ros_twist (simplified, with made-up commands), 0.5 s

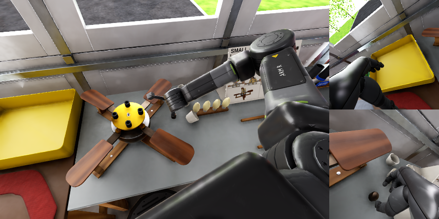R 430 -289 62, 0 0 -100, 74 -67 0, 26, tips 15 18 124, 15 75 125, 7 43 74, -10 40 66, -21 39 59. L 446 351 325, 0 0 -100, -100 0 0, 96, tips 15 12 123, 21 -106 124, 4 -106 125, -13 -107 122, -28 -104 102. Base. Head -28 52. Camera 60 -35 642, 54 -29 -79, -47 -88 0

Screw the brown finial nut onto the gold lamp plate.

right_twist: {linear: {x: 0.000, y: 0.001, z: -0.076}, angular: {x: 0.00, y: 0.00, z: 0.00}}
right_gripper: {position: 0.026}
right_thumb: {thumb_x: 0.000, thumb_y: 0.000, thumb_z: 0.000}
right_index: {index_x: 0.000, index_y: 0.000, index_z: 0.000}
right_middle: {middle_x: 0.000, middle_y: 0.000, middle_z: 0.000}
right_ring: {ring_x: 0.000, ring_y: 0.000, ring_z: 0.000}
right_little: {little_x: 0.000, little_y: 0.000, little_z: 0.000}
left_twist: {linear: {x: 0.000, y: 0.000, z: 0.000}, angular: {x: 0.00, y: 0.00, z: 0.00}}
left_gripper: {position: 0.096}
left_thumb: {thumb_x: 0.000, thumb_y: 0.000, thumb_z: 0.000}
left_index: {index_x: 0.000, index_y: 0.000, index_z: 0.000}
left_middle: {middle_x: 0.000, middle_y: 0.000, middle_z: 0.000}
left_ring: {ring_x: 0.000, ring_y: 0.000, ring_z: 0.000}
left_little: {little_x: 0.000, little_y: 0.000, little_z: 0.000}
cmd_vel: {linear: {x: 0.000, y: 0.000}, angular: {z: 0.000}}
head: {pan: 0.00, tilt: 0.00}
